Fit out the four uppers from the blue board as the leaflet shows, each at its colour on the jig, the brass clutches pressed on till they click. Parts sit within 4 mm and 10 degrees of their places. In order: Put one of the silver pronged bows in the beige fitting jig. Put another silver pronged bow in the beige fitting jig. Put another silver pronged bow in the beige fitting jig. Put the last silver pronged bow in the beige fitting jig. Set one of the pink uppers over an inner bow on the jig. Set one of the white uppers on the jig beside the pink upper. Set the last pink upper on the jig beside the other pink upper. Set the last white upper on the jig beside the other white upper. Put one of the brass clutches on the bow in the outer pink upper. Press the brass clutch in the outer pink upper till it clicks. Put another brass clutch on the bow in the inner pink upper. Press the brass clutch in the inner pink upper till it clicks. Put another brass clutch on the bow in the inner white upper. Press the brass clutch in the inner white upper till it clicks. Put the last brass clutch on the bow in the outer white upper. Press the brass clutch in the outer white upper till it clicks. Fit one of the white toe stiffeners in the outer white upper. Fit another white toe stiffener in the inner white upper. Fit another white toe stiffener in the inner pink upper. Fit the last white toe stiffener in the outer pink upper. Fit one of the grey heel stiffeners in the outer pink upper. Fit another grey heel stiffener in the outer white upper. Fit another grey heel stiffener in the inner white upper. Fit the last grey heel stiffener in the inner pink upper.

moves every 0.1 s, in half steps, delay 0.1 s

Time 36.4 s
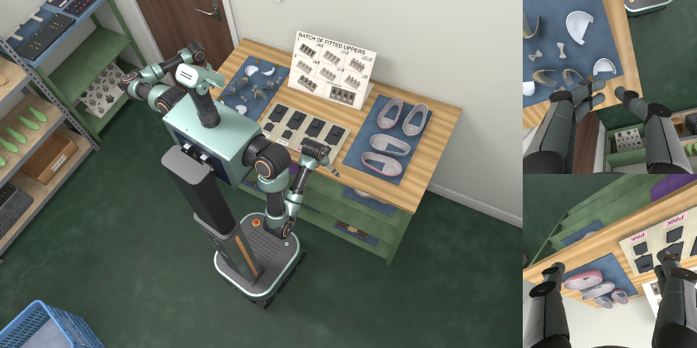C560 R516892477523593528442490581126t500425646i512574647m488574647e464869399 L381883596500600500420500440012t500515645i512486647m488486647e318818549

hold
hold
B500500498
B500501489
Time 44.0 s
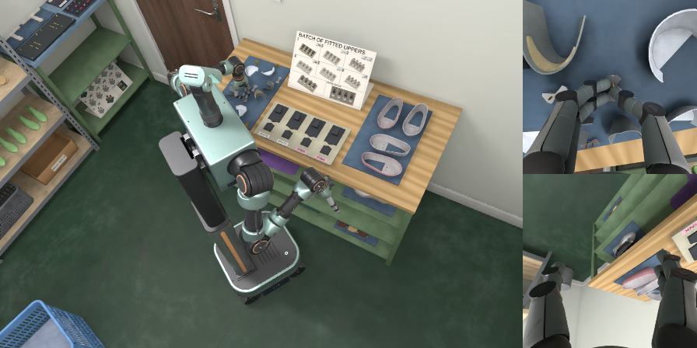C560 R519892438532593517477490597126t500425646i512574647m488574647e440869386 L418927612500600500422499437000t500509645i512492646m488492646e360838567

L501476496
L510458484500496500500
L524448468500494500500
L544454443502490499500
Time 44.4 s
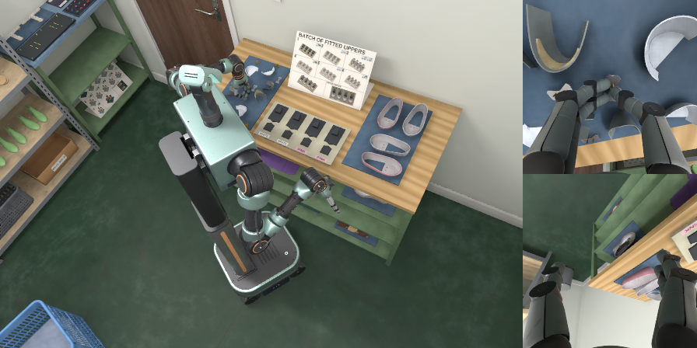C560 R519892438533593517477490597126t500425646i512574647m488574647e440869386 L418922611500600500423499436000t500508645i512492646m488492646e358834569

L559470424502484499500
L570484412502482499500
L573492409502482499500
L576496406501480498500
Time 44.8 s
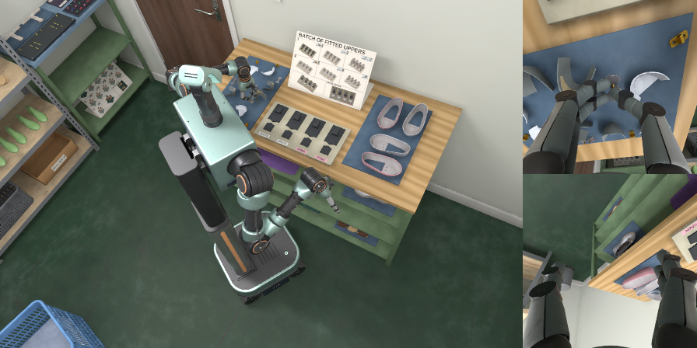C560 R519892438533593517477490597126t500425646i512574647m488574647e440869386 L430916597500600501430500429000t500508645i512492646m488492646e359838566

L575498409501480498500
L570500412501482498500
L561500423502484499500
L550500435500486500500
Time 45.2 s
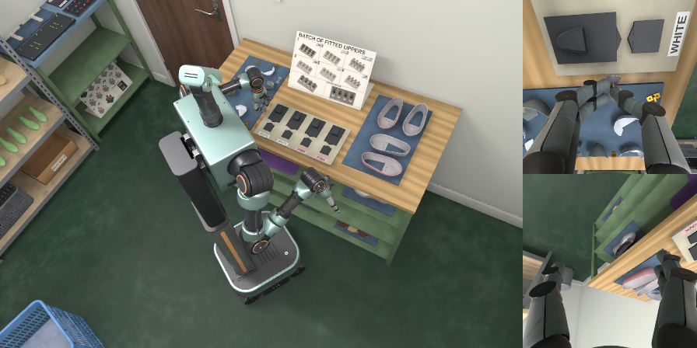C560 R519892438532593517477490597126t500425646i512574647m488574647e440869386 L446916579501600502440502420000t500508645i512492646m488492646e371859549

L539502449500490500500
L526504467500494500500
L513504481
L503504491
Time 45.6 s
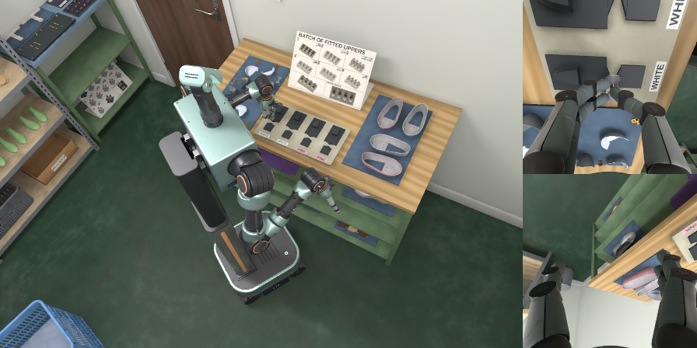C560 R519892438532593517477490597126t500425646i512574647m488574647e440869386 L455916568501600503447503415000t500508645i512492646m488492646e382868535

hold
hold
hold
hold
hold
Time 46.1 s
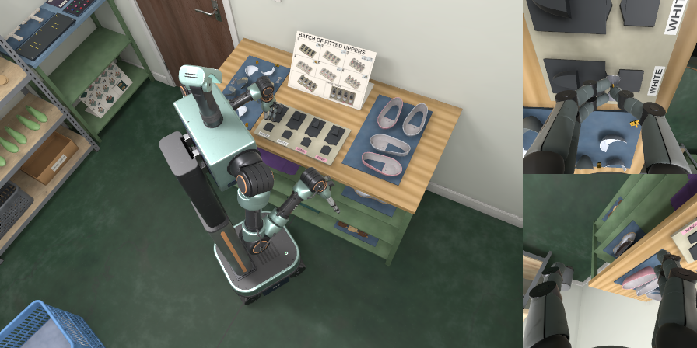C560 R519892438532593517477490597126t500425646i512574647m488574647e440869386 L455917567501600502447502415000t500508645i512492646m488492646e383869534

hold
L498500501
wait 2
L499496498501498498500
L499498498
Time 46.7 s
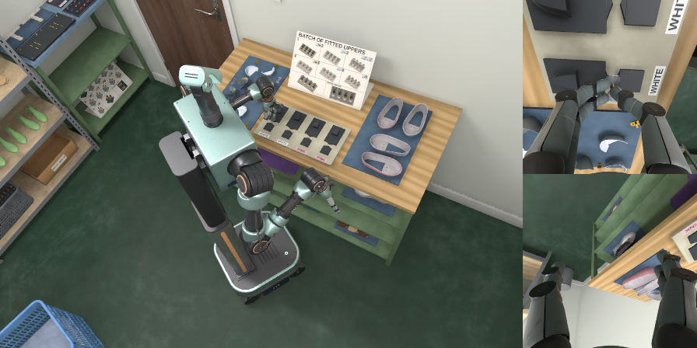C560 R519892438532593517477490597126t500425646i512574647m488574647e440869386 L455917567501600502447502415000t500508645i512492646m488492646e383869534

L499506498
L499516498500498500500
L499524498
L498528499499498498500
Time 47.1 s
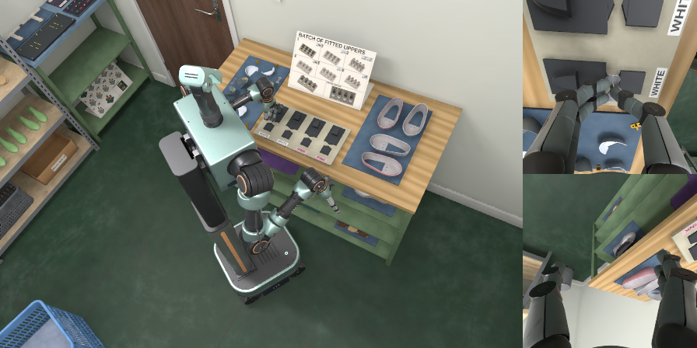C560 R519892438532593517477490597126t500425646i512574647m488574647e440869386 L455919567502600503448503415000t500508645i512492646m488492646e382869533

L498522499
L498514499
L500506500t500498499i500501499m500502499
Lt500503500i500497500m500498500
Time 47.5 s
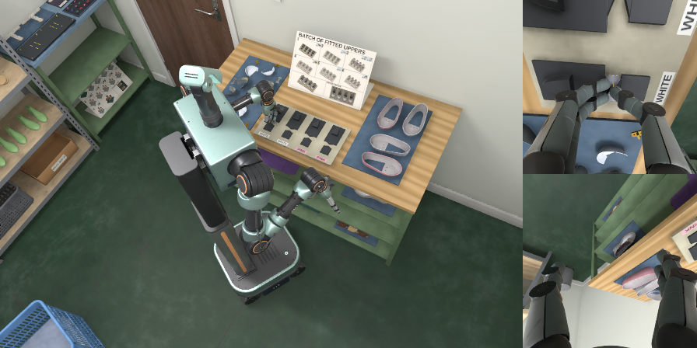C560 R519892438532593517477490597126t500425646i512574647m488574647e440869386 L455924567502600503449503414000t500508645i512492646m488492646e382869532

Lt500506500i500494500m500495500
Lt500507501i500494501m500494501
hold
Lt500502500m500498500
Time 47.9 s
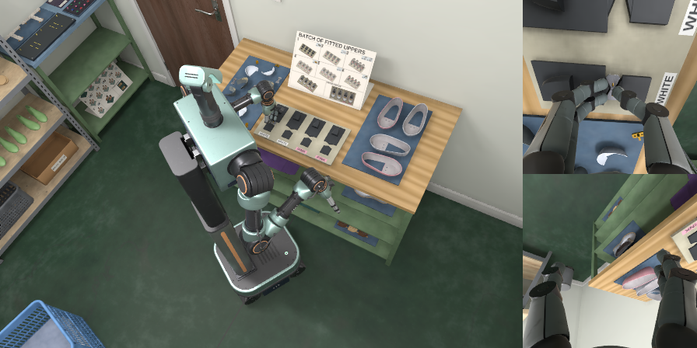C560 R519892438532593517477490597126t500425646i512574647m488574647e440869386 L456924567502600503449503414008t500513645i512488646m488488646e382869532

Li500499500
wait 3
L498488499m500499500
L496474501500498500500
L488460514500490500500
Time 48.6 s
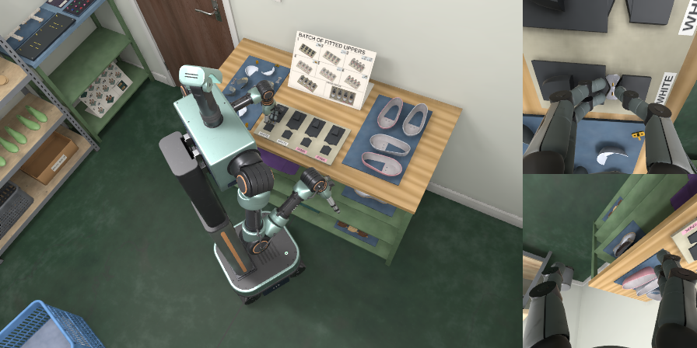C560 R519892438532593517477490597126t500425646i512574647m488574647e440869386 L455923567502600503449503414011t500515645i512486647m488486646e382869532

L478452530500480500500
L460458554500466500500
L448470576498454499500
L437484590498446499500
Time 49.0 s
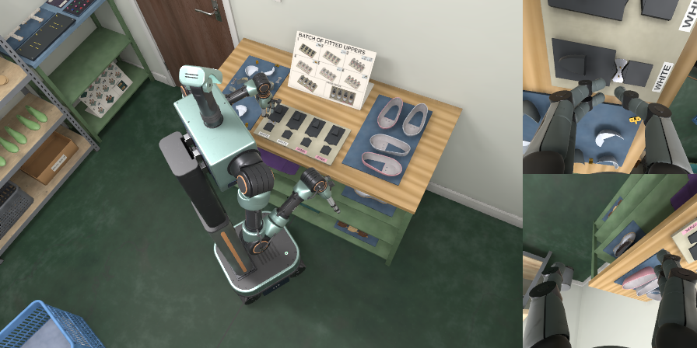C560 R519892438532593517477490597126t500425646i512574647m488574647e440869386 L451915574502600503462504408012t500515645i512486647m488486647e376864543

L432494595498440499500
L430496600498436501500
L430496600498436501500
L429498598498438501500
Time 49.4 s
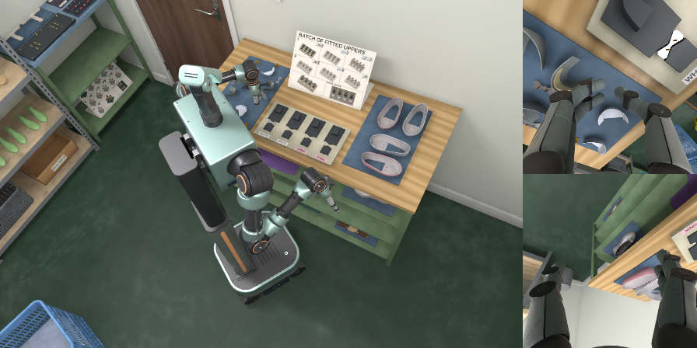C560 R519892438533593517477490597126t500425646i512574647m488574647e440869386 L437913594501600502503502400012t500515645i512486647m488486647e364845563

L431498598500438500500
L432498600500438500500
L430496600500436500500
L432496595500440500500
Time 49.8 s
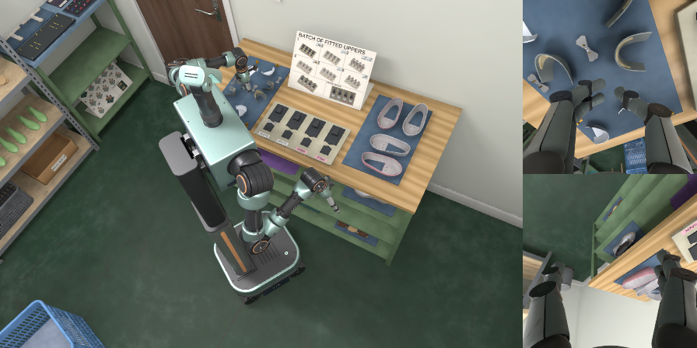C560 R519892438532593517477490597126t500425646i512574647m488574647e440869386 L423913615500600501547501412012t500515645i512486647m488486647e360830573

L436498592500442500500
L443500582500448500500
L452500569501456502500
L460500556501464502500
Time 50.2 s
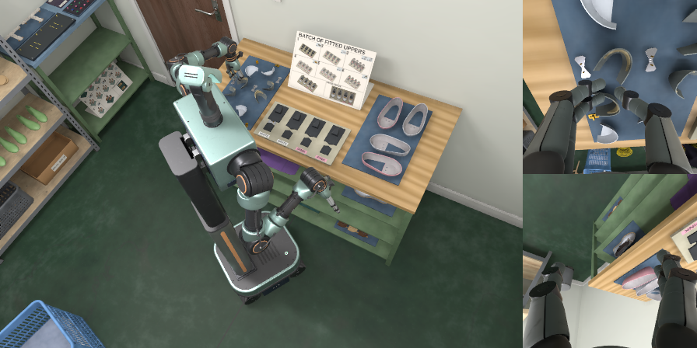C560 R519892438533593517477490597126t500425646i512574647m488574647e440869386 L409913635501600500580499440012t500515645i512486647m488486647e363828576

L469502543501472502500
L478504525502482501500
L488504514502490501500
L493500504
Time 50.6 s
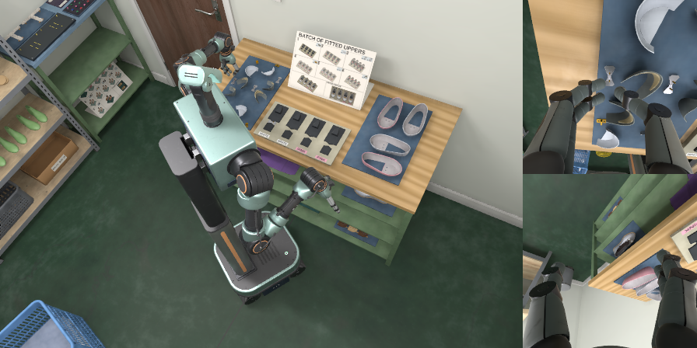C560 R519892438532593517477490597126t500425646i512574647m488574647e440869386 L403914645500600499591500458012t500515645i512486647m488486647e370831577

L498498501500498500500
hold
hold
hold
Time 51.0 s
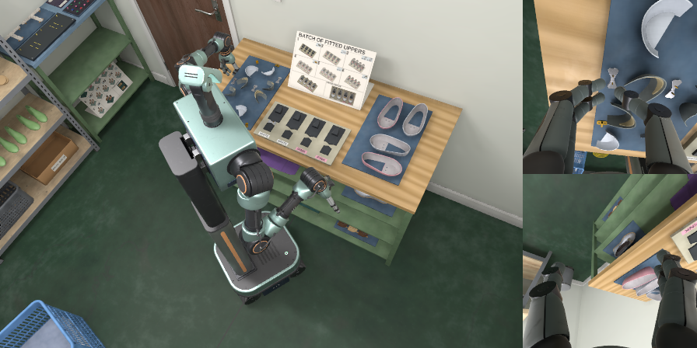C560 R519892438533593517477490597126t500425646i512574647m488574647e440869385 L402915646500600500592500460012t500515645i512486647m488486647e371832577

hold
L499496496
hold
L499496496
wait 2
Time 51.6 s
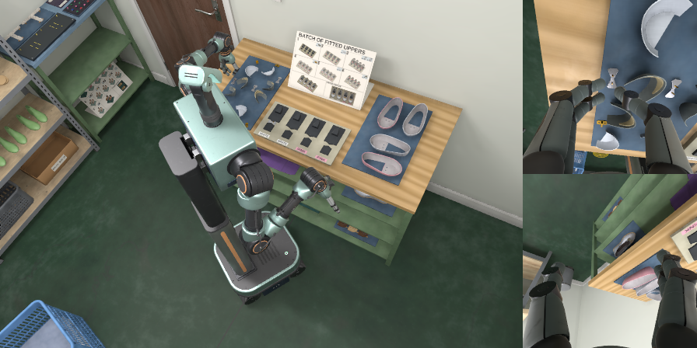C560 R519892438533593517477490597126t500425646i512574647m488574647e440869386 L402915646500600500592500460012t500515645i512486647m488486647e371832577

L501504496
L500514494502502499500
L500530494
L500540494
L501540496
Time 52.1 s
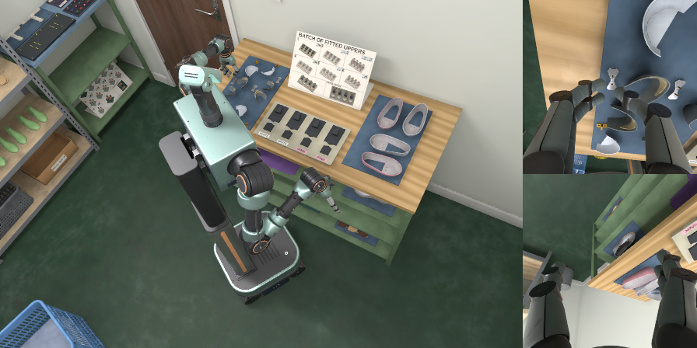C560 R519892438533593517477490597126t500425646i512574647m488574647e440869386 L402918646500600500591500459012t500515645i512486647m488486647e372834576

L501532496
L501522498
L499514498
L499506496
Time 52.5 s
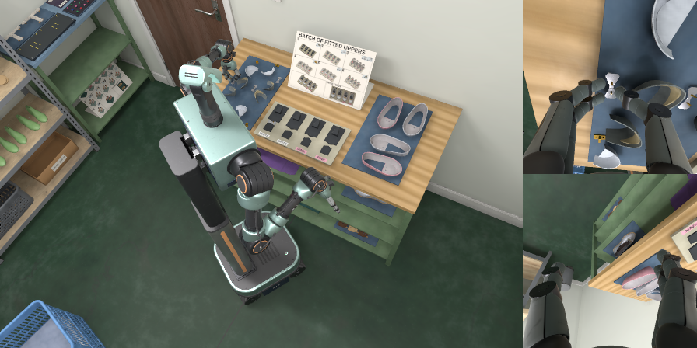C560 R519892438532593517477490597126t500425646i512574647m488574647e440869386 L402926645500600500591500459012t500515645i512486647m488486647e377838575

hold
hold
Lt500496500i500504500m500504500
Li500505500m500505500
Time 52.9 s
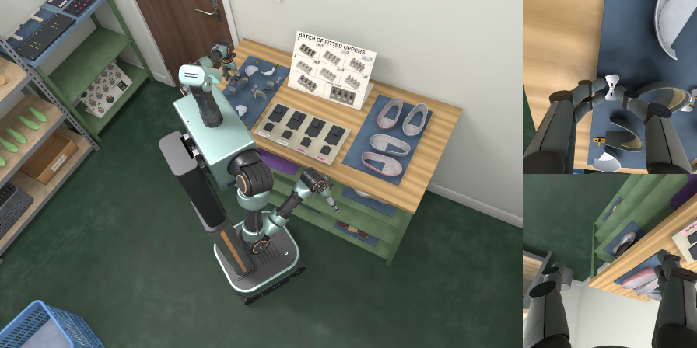C560 R519892438533593517477490597126t500425646i512574647m488574647e440869386 L402927645500600500591500459012t500515645i512486647m488486647e378839575

Lt500496500i500505500m500505500
Lt500496500i500505500m500505500
Lt500496500i500505500m500505500
Lt500496500i500505500m500505500
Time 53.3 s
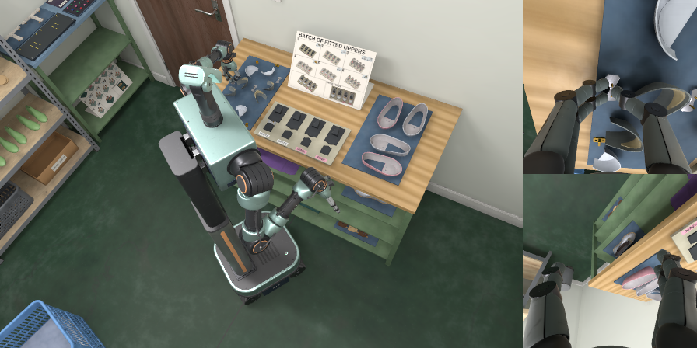C560 R519892438532593517477490597126t500425646i512574647m488574647e440869386 L402927645500600500591500459002t500510645i512491647m488491647e378839575

Lt500499500i500501500m500502500
Lt500497498i500503498m500503498
Lt500494497i500505497m500505497
Lt500492496i500507497m500507497
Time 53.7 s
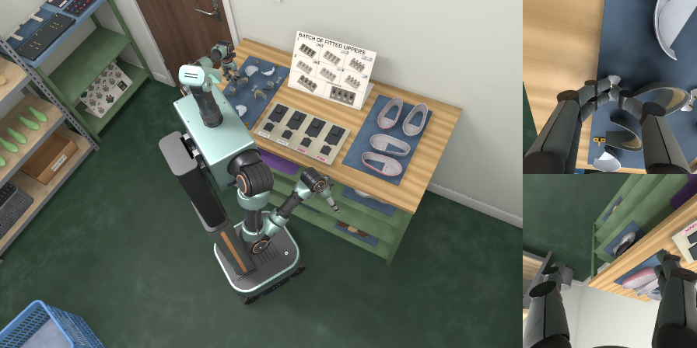C560 R519892438533593517477490597126t500425646i512574647m488574647e440869386 L402927645500600500591500459000t500509645i512493647m488493647e378839575

Lt500495498i500504498m500504498
hold
hold
L499486498
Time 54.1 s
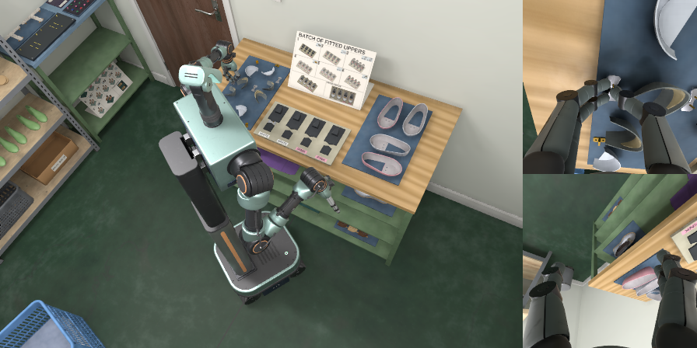C560 R519892438532593517477490597126t500425646i512574647m488574647e440869386 L402927645500600500591500459000t500509645i512493647m488493647e378839575

L499472498500502500500
L503450491500506500500
L514434477502510499500
L534434454502522499500
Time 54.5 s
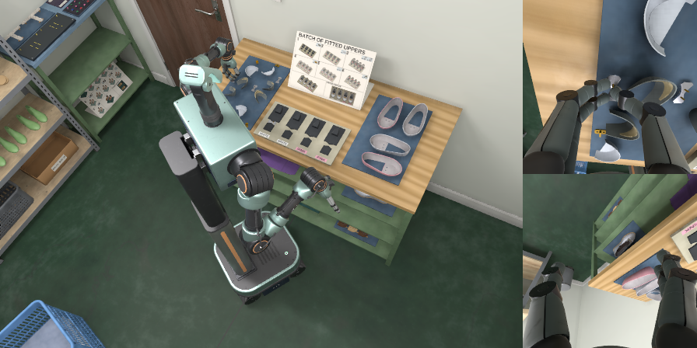C560 R519892439532593517477490597126t500425646i512574647m488574647e440869386 L403920644500600501590501457000t500509645i512493647m488493647e374836575

L552448430499534498500t500493497i500506498m500505498
L568468413498544499500i500506497m500506497
L576484404500548500500t500492496
L579494401500550500500t500493497m500505498
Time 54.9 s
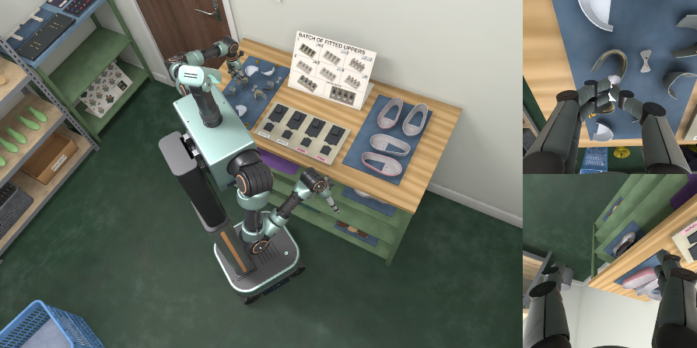C560 R519892438533593517477490597126t500425646i512574647m488574647e440869385 L415911630500600501576501435000t500509645i512493647m488493646e362826576

L580496399499552498500t500494498i500505498
L581498401499552498500t500495498
L579498401500552500500
L578498399500550500500i500505498
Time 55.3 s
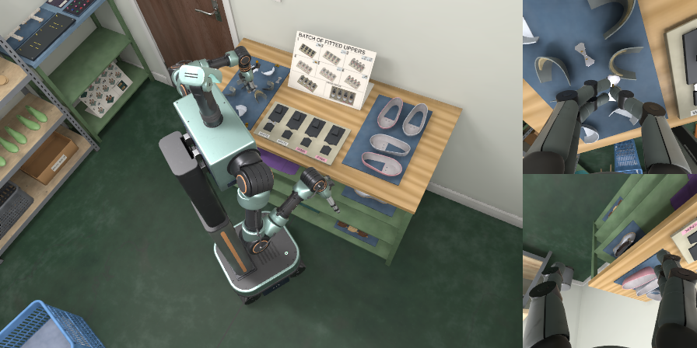C560 R519892438533593517477490597126t500425646i512574647m488574647e440869386 L431911609501600502547501412000t500509645i512493647m488492647e362834572

L579496399502550499500
L579496401502550499500
L578498404500550500500
L579498401500552500500
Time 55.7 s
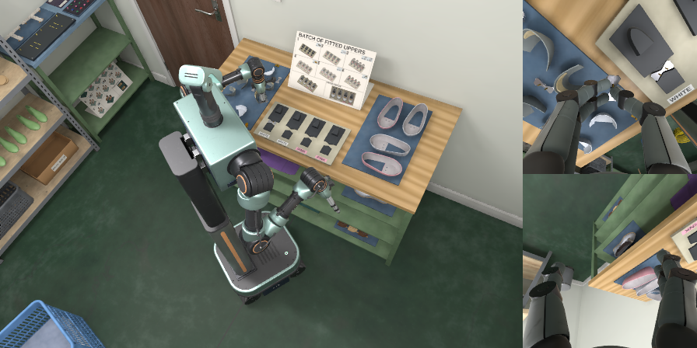C560 R519892438533593517477490597126t500425646i512574647m488574647e440869386 L448911589501600502512502401000t500509645i512493647m488492647e372853559

L577498400502552499500
L577498400502550499500
L574500405502548501500
L568504413501544502500
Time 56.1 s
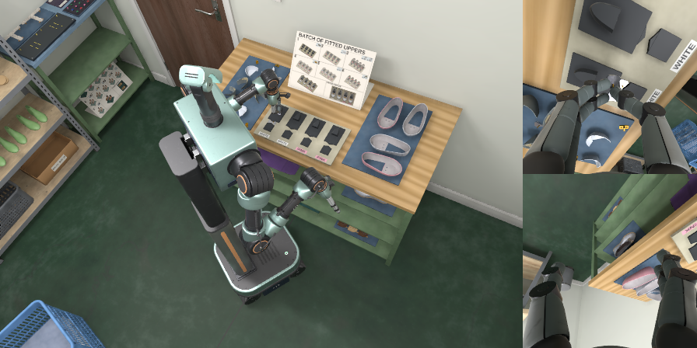C560 R519892438533593517477490597126t500425646i512574647m488574647e440869386 L465911568502600502475503403000t500509645i512493647m488492647e391869537

L559510424501538502500
L545518443502530499500
L533524457502524499500
L514522477500514500500
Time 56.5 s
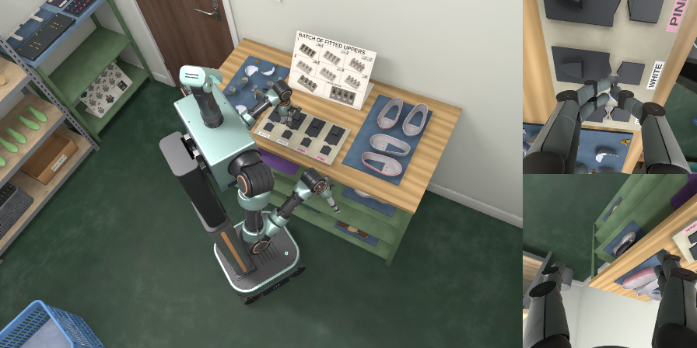C560 R519892438532593517477490597126t500425646i512574647m488574647e440869386 L477913554502600503451504413000t500509645i512493647m488492647e407872517

L505518490
L499510498
L499504498
hold
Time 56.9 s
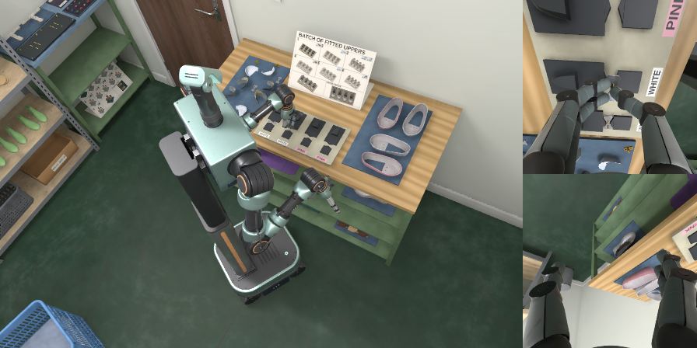C560 R519892438532593517477490597126t500425646i512574647m488574647e440869386 L478917552502600503447503415000t500509645i512493647m488492647e409872512

hold
L498498501
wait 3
L498500501
L496500501
hold
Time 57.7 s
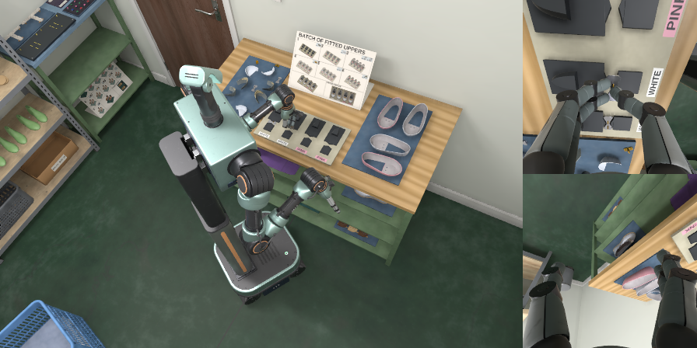C560 R519892438532593517477490597126t500425646i512574647m488574647e440869386 L478917552502600503448503415000t500509645i512493647m488492647e408872513

hold
hold
L499506502
L499516504
L499524504
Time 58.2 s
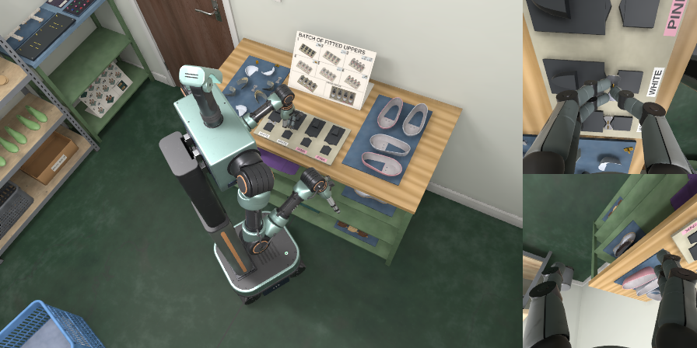C560 R519892438532593517477490597126t500425646i512574647m488574647e440869386 L478918552502600503448503415000t500509645i512493647m488492647e408872513

L499526502
L498522501
L498516501m500504498
Lt500498499i500502499m500502499
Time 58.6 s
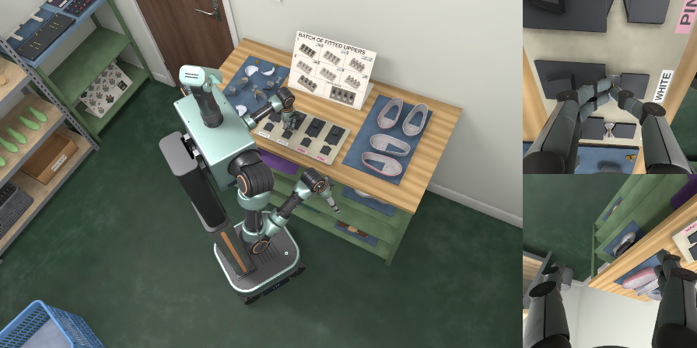C560 R519892438532593517477490597126t500425646i512574647m488574647e440869386 L478923553502600503448503415000t500509645i512493647m488492647e408872514

Lt500503500i500497500m500497500
Lt500506500i500494500m500494500
L499500498t500506500i500493500m500493500
Lm500495500
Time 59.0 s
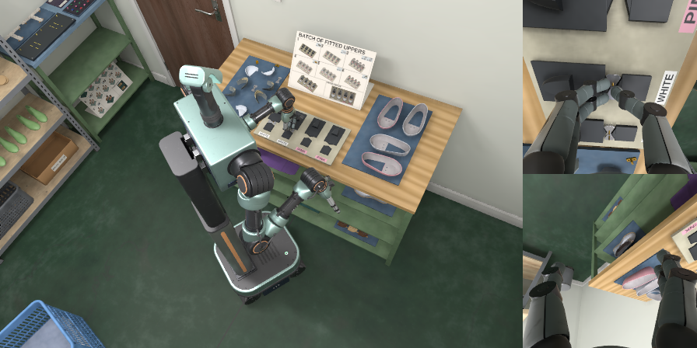C560 R519892438532593517477490597126t500425646i512574647m488574647e440869386 L478924553502600503448503415003t500511645i512491646m488491646e407872514

Lm500498500
Li500499500
hold
hold
L498486501
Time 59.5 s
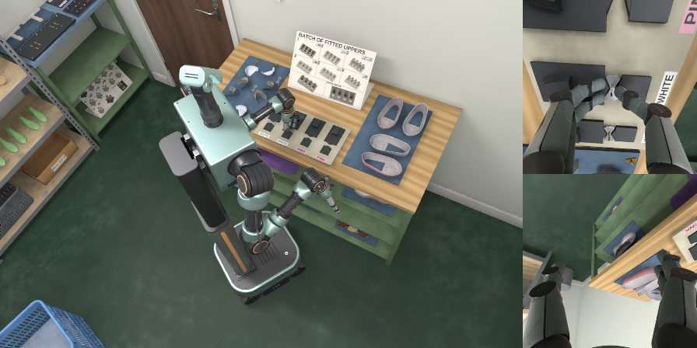C560 R519892438532593517477490597126t500425646i512574647m488574647e440869386 L478924553502600503448503415012t500515645i512486647m488486646e408872514

L495472504500502500500
L487456519500510500500
L475450537501520502500
L459456564501536502500
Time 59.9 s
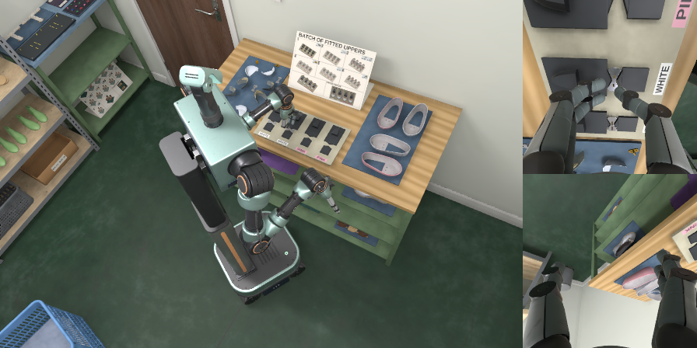C560 R519892438532593517477490597126t500425646i512574647m488574647e440869386 L477918555502600503443503418012t500515645i512486647m488486646e407872515

L444472586501548502500
L436484600501556502500
L432494608499560502500
L432498608499560502500
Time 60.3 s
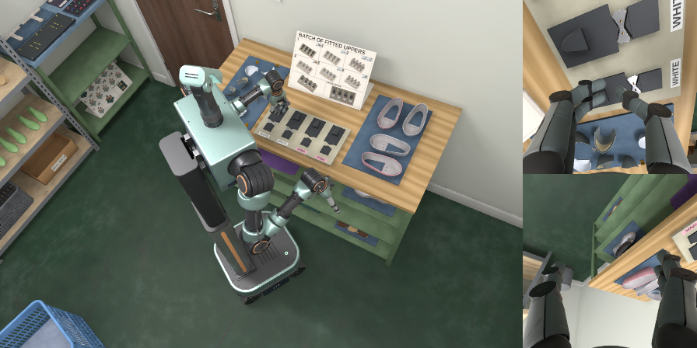C560 R519892438532593517477490597126t500425646i512574647m488574647e440869386 L466913574501600503418503443012t500515645i512486647m488486646e396870535

L432498608501560502500
L433498605500562500500
L431498606498562501500
L431498606501562502500
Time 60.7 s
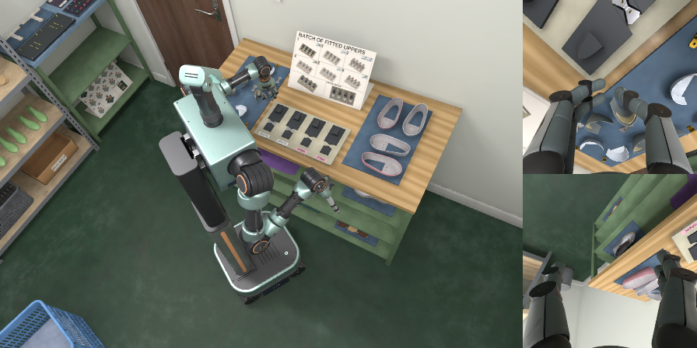C560 R519892438532593517477490597126t500425646i512574647m488574647e440869386 L451913597501600501401501484012t500515645i512486647m488486646e382858556

L436498600501558502500
L441498595500556500500
L451498579500548500500
L459500564500538500500
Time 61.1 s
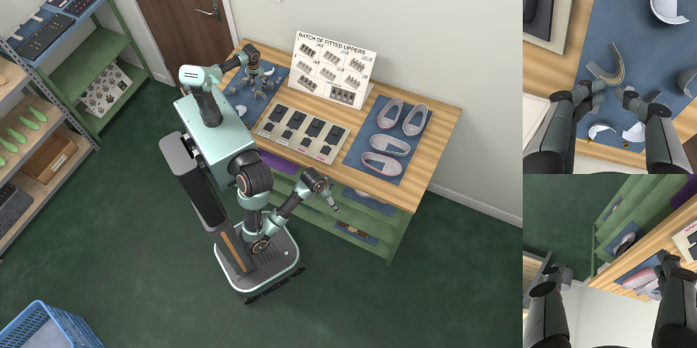C560 R519892438533593517477490597126t500425646i512574647m488574647e440869386 L438913618501600500403501525012t500515645i512486647m488486646e376846568

L468502547500530500500
L478502530502520501500
L486504517502512501500
L493502506
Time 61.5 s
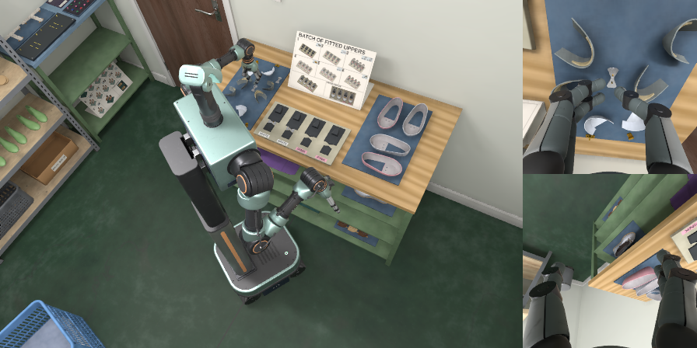C560 R519892438533593517477490597126t500425646i512574647m488574647e440869386 L432914628500600500410500543012t500515645i512486647m488486646e377843572

L498500501500502500500
hold
hold
hold
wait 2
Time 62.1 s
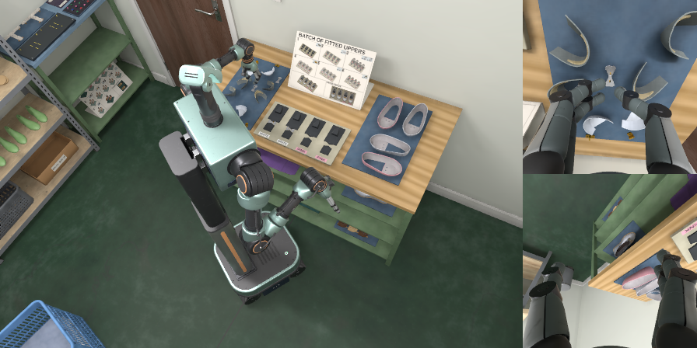C560 R519892438533593517477490597126t500425646i512574647m488574647e440869386 L432915629500600500410500545012t500515645i512486647m488486646e378843572

L500496494
hold
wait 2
L501504498
L501514496500502500500
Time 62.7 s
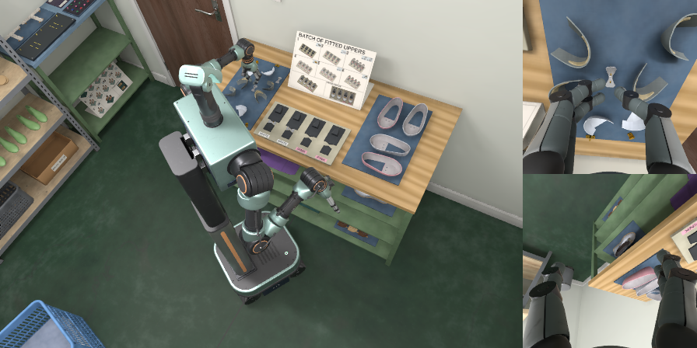C560 R519892438533593517477490597126t500425646i512574647m488574647e440869386 L432914628500600500410500544012t500515645i512486647m488486646e377843572

L500530494
L499540496
L501542496
L501532498
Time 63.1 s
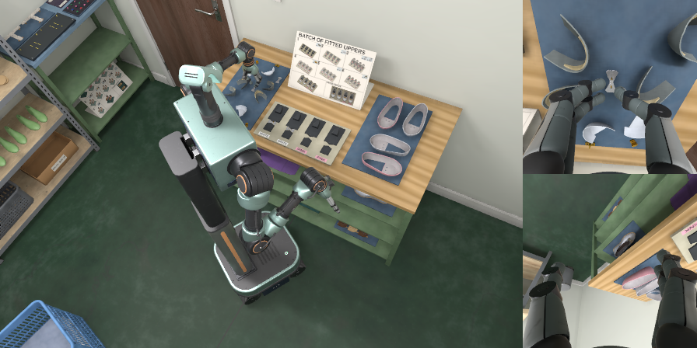C560 R519892438533593517477490597126t500425646i512574647m488574647e440869386 L432921628500600500411500545012t500515645i512486647m488486646e380846570

L499522498
L499514498
L499506498
hold
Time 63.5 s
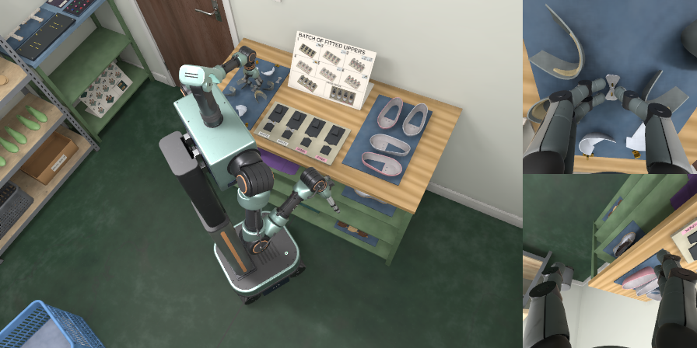C560 R519892438533593517477490597126t500425646i512574647m488574647e440869386 L432926628500600500411500545012t500515645i512486647m488486646e383848568

hold
Lt500497500i500504500m500504500
Lt500496500i500505500m500505500
hold
Lt500496500i500505500m500505500
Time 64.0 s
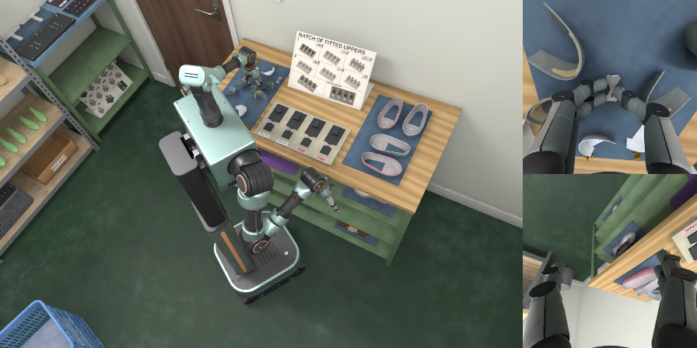C560 R519892438532593517477490597126t500425646i512574647m488574647e440869386 L432927628500600500411500545006t500512645i512489647m488489647e384848568

Lt500496500i500505500m500505500
Lt500496500i500505500m500505500
Lt500500501i500501500m500502500
Lt500498499i500502499m500502499
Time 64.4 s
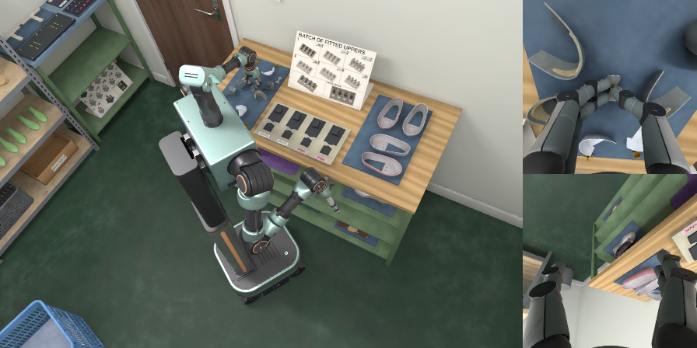C560 R519892438533593517477490597126t500425646i512574647m488574647e440869386 L432927628500600500411500545000t500509646i512493647m488493647e384848568

Lt500494497i500505497m500504497
Lt500495497i500504498
Lm500504498
hold
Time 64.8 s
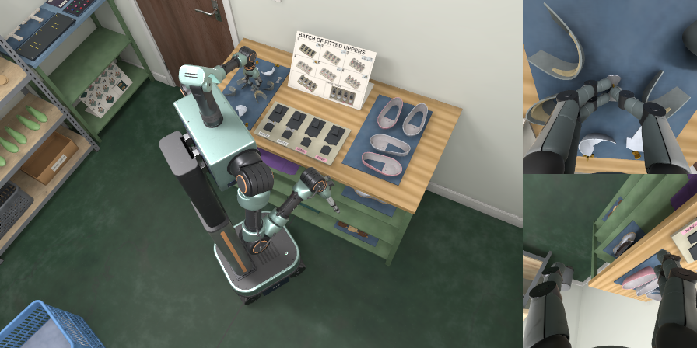C560 R519892438532593517477490597126t500425646i512574647m488574647e440869386 L432927628500600500411500545000t500509645i512493647m488493646e384848568

hold
L499488496
L499472496
L502448493500496500500
